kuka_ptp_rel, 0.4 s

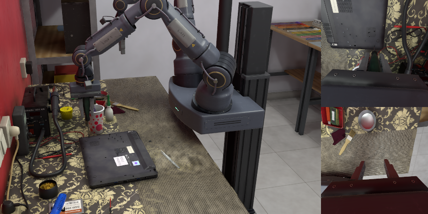R joints 64 4 44 111 -24 61 -10, 340 -379 233, 0 0 -100, 0 -100 0, 50. L joints -30 53 -29 80 4 55 100, 547 99 130, 0 0 -100, 100 1 0, 26. Torso joints 498. Base. Camera 588 1452 747, -22 -89 -41, -97 23 1

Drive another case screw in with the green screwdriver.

L: PTP_REL {A1 0.02, A2 0.11, A3 0.03, A4 -0.04, A5 0.03, A6 -0.08, A7 0.02}
L: GRIP(0.0)
